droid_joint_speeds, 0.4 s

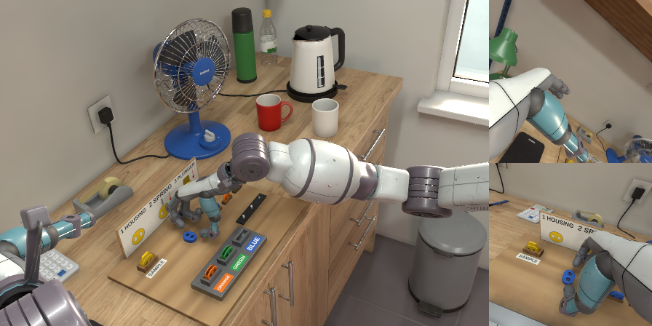R joints 63 31 -30 93 36 -72 44, 863 -180 30, 8 34 -94, 99 -14 3, 27, tips 24 25 134, 25 91 135, 9 54 93. L joints 75 34 -5 104 60 -76 73, 814 241 457, 31 -87 -37, -94 -34 1, 119, tips 21 13 152, 30 -130 154, 6 -130 154. Torso joints 478. Camera 357 549 873, 35 -72 -60, -92 -38 -8

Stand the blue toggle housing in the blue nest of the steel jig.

[0.01, 0.00, -0.04, -0.06, 0.01, 0.06, -0.01, 0.77, 0.000, 0.000, 0.000, 0.000, 0.000, 0.000, 0.000, 0.000, 0.000, 0.00, 0.00, 0.00, 0.00, 0.00, 0.00, 0.00, 0.00, 0.000, 0.000, 0.000, 0.000, 0.000, 0.000, 0.000, 0.000, 0.000, 0.001]
